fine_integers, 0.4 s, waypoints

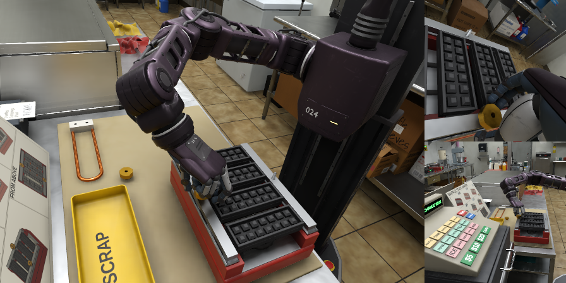R 531 -21 115, 0 0 -100, -46 89 0, 39, tips 14 13 104, 20 65 105, 5 65 105, -8 33 52, -18 33 47. Base. Camera 797 207 484, -62 -51 -60, -70 71 11
53092,-2059,11483,-7353,30532,-26,3896,1352,1324,10445,2021,6470,10515,544,6491,10529,-803,3339,5235,-1809,3347,4658,0,0,0

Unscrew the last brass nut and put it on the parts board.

52950,-2199,11683,3833,31209,-135,3864,1270,1409,10451,2031,6451,10523,539,6555,10535,-812,3326,5338,-1748,3243,4995,50,1,8
